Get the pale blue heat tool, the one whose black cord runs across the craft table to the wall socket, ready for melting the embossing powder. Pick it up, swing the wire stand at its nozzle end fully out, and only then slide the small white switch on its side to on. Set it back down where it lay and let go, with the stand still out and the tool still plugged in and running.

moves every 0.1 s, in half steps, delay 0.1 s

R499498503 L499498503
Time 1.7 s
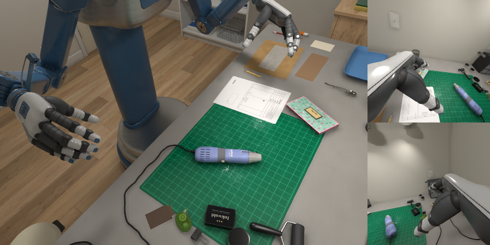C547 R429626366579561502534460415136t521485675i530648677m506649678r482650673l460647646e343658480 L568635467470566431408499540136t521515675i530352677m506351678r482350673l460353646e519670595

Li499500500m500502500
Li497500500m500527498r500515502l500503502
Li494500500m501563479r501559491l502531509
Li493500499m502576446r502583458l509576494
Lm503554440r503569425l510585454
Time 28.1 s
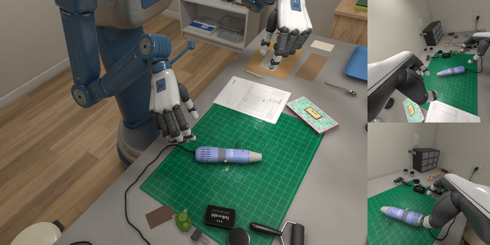C547 R494657392543589483483489402085t522513676i530620678m506620678r482620673l461623655e385673462 L559625435472596491488506599039t521476677i522392678m509438605r486443594l470445585e574629564

hold
hold
hold
hold
hold
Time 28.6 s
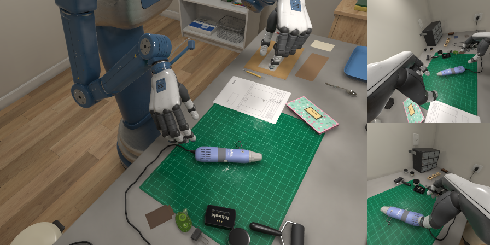C547 R494657392543589483483489402085t522513676i530620678m506620678r482620673l461623655e385673462 L559625435472596491488506599039t521476677i522392678m509438605r486443594l470445585e574629564

done
